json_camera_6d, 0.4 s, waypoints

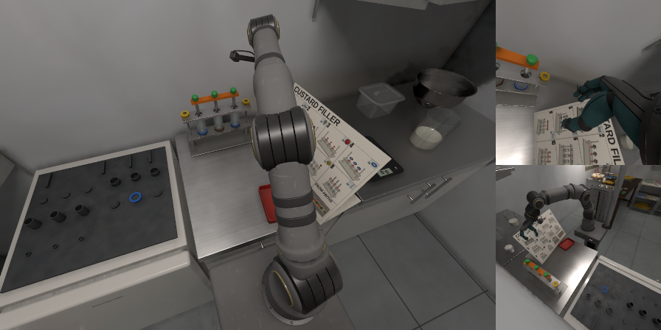R 52 -251 701, -2 69 72, 31 -68 66, 46, tips 12 10 105, 20 69 106, 5 69 105. Base. Head -19 52. Camera 691, 0 -62 -78
{"arm": {"position": [0.052, -0.251, 0.701], "rotation": [-0.952, -0.237, 0.196, 0.306, -0.684, 0.663], "gripper": 0.046, "thumb": [0.012, 0.010, 0.105], "index": [0.020, 0.069, 0.106], "middle": [0.005, 0.069, 0.105]}, "base": [0.000, 0.000, 0.000], "head": [-0.338, 0.899]}

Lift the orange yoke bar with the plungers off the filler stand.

{"arm": {"position": [-0.035, -0.267, 0.727], "rotation": [-1.000, 0.002, -0.005, -0.004, -0.798, 0.603], "gripper": 0.046, "thumb": [0.012, 0.010, 0.105], "index": [0.020, 0.069, 0.106], "middle": [0.005, 0.069, 0.105]}, "base": [0.000, 0.000, 0.000], "head": [-0.338, 0.899]}
